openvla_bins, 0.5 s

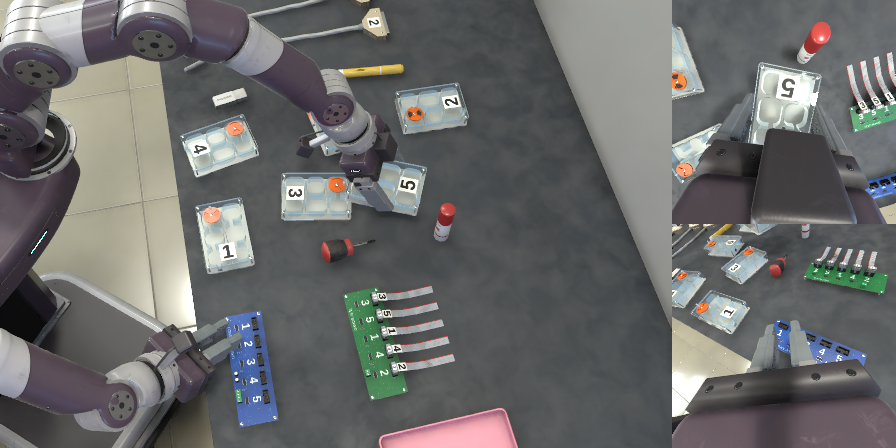R -165 168 1192, 59 -29 76, 71 63 -31, 20. L 86 -70 1301, 43 49 76, -23 87 -43, 79. Camera 2027, 1 -45 -89

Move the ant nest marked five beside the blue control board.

128 128 128 128 128 128 54 63 186 100 127 139 151 183
